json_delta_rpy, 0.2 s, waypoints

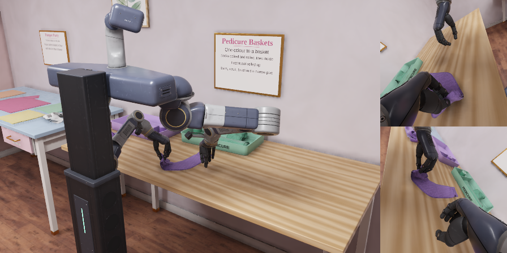R 422 -82 87, 0 0 -100, 68 73 0, 28, tips 15 25 125, 21 68 125, 4 69 125, -13 69 121, -28 71 109. L 411 162 56, 2 -9 -100, -57 81 -9, 2, tips 15 -35 126, 20 -53 126, 4 -52 126, -13 -48 122, -28 -49 109. Base. Camera -741 -921 751, 74 59 -32, 61 -79 -2

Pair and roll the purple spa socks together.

{"right": {"position": {"x": 0.3, "y": 0.0, "z": 1.0}, "rotation": {"roll": -0.1, "pitch": 0.1, "yaw": -0.3}, "thumb": {"thumb_x": 0.0, "thumb_y": 0.1, "thumb_z": 0.0}, "index": {"index_x": 0.0, "index_y": -0.1, "index_z": 0.0}, "middle": {"middle_x": 0.3, "middle_y": 1.2, "middle_z": -0.1}, "little": {"little_x": 0.2, "little_y": -0.3, "little_z": 0.0}}, "left": {"position": {"x": 2.7, "y": -3.4, "z": 4.7}, "rotation": {"roll": 1.7, "pitch": 1.2, "yaw": 0.3}, "grip": 0.00, "thumb": {"thumb_x": 2.4, "thumb_y": -27.6, "thumb_z": -10.8}, "index": {"index_x": -1.0, "index_y": 17.1, "index_z": -7.1}, "middle": {"middle_x": 0.7, "middle_y": 7.0, "middle_z": -3.4}, "ring": {"ring_x": 0.3, "ring_y": 0.0, "ring_z": 0.5}, "little": {"little_x": 0.1, "little_y": 0.0, "little_z": 0.0}}, "base": {"forward": 0.4, "left": -0.1, "turn_left": 0.0}}
